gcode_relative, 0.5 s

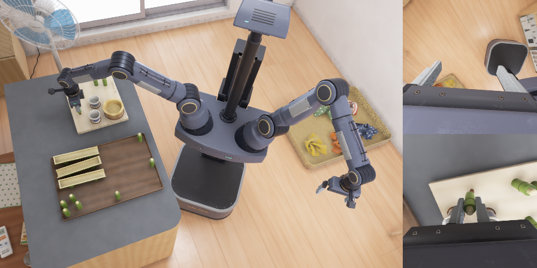R 162 -723 89, 0 0 -100, -83 -56 -1, 21. L 306 497 275, 0 0 -100, 0 -100 0, 110. Camera 938 -37 1509, -51 -4 -86, -27 95 12

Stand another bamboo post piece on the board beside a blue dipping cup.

T1 G91 G1 X-3.2 Y-2.4 Z-3.6 A0.0 B0.0 C-0.3 S0.0
